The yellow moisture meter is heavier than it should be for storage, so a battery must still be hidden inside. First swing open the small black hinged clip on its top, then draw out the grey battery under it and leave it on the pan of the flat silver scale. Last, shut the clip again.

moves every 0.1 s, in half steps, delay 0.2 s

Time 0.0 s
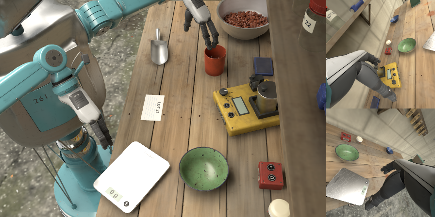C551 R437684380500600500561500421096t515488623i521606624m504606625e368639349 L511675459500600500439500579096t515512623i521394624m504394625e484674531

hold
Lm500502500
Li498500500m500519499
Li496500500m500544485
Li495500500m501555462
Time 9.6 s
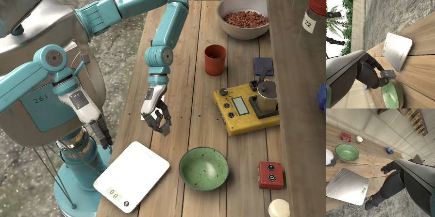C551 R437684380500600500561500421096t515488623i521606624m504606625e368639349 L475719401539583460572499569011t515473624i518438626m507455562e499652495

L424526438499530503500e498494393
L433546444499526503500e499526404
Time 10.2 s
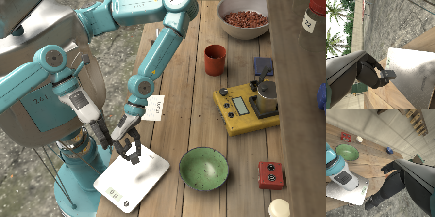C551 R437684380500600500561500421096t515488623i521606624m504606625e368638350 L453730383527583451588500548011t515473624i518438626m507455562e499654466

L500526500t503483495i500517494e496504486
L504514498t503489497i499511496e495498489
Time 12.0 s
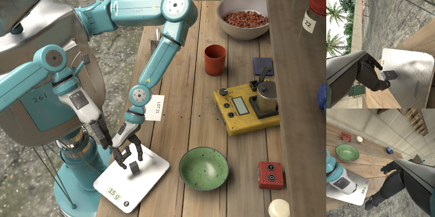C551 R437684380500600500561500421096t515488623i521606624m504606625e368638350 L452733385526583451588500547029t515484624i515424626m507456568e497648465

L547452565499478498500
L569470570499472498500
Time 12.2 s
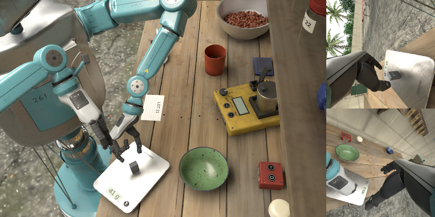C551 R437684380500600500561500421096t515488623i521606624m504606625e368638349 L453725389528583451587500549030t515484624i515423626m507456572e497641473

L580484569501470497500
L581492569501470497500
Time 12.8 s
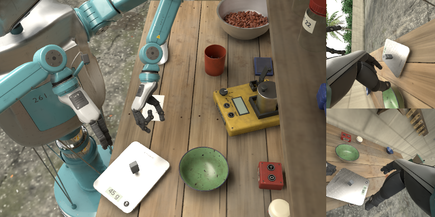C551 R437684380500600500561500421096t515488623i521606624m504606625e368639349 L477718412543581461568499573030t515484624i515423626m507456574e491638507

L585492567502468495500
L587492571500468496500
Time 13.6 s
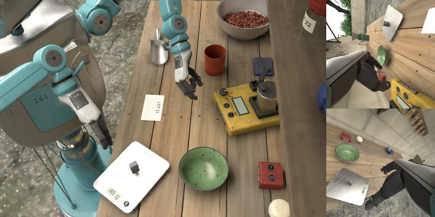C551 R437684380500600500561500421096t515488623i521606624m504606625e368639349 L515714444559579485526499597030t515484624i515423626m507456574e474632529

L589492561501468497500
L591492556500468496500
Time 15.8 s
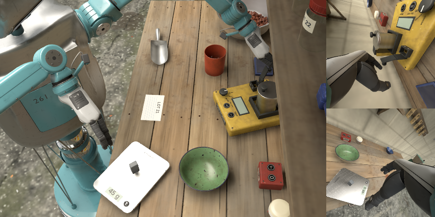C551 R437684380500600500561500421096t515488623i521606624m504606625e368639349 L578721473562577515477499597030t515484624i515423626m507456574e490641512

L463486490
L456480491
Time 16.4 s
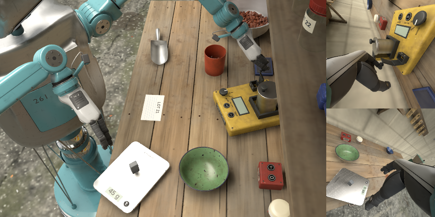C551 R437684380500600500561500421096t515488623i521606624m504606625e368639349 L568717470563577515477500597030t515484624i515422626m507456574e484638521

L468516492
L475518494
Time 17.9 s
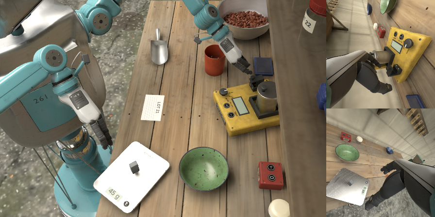C551 R437684380500600500561500421096t515488623i521606624m504606625e368639349 L549712468563577515477500597042t515492624i515414625m507456574e477636529

L453452499
L464462499
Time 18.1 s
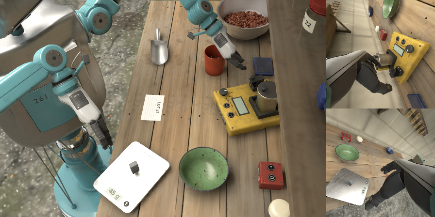C551 R437684380500600500561500421096t515488623i521606624m504606625e368639349 L544707468563577515477500597042t515492624i515414625m507456574e472630530

L480480500
hold
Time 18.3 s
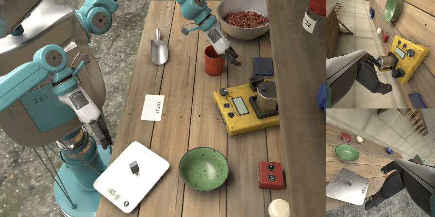C551 R437684380500600500561500421096t515488623i521606624m504606625e368639349 L541704468563576515477500597042t515492624i515414625m507456574e468626530

hold
hold
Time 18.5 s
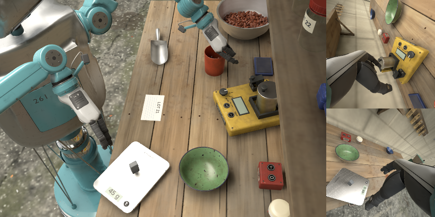C551 R437684380500600500561500421096t515488623i521606624m504606625e368639349 L540703468563577515477500597042t515492624i515414625m507456574e467625530

hold
hold
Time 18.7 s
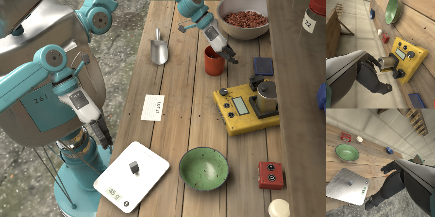C551 R437684380500600500561500421096t515488623i521606624m504606625e368639349 L540703468562577515477500597042t515492624i515414625m507456574e467625530

hold
hold
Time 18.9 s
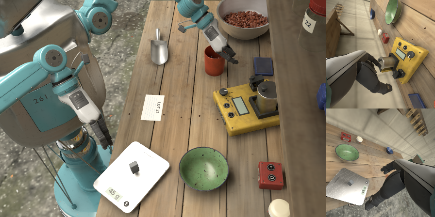C551 R437684380500600500561500421096t515488623i521606624m504606625e368639349 L540703468562577515477500597042t515492624i515414625m507456574e467625530

hold
hold
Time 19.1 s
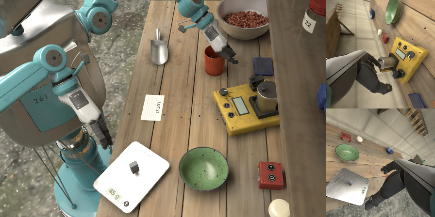C551 R437684380500600500561500421096t515488623i521606624m504606625e368639349 L540703468562577515477500597042t515492624i515414625m507456574e467625530

hold
hold
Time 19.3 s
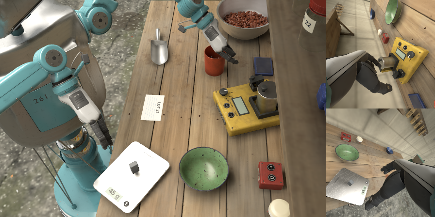C551 R437684380500600500561500421096t515488623i521606624m504606625e368639349 L540703468562577515477500597042t515492624i515414625m507456574e467625530

done
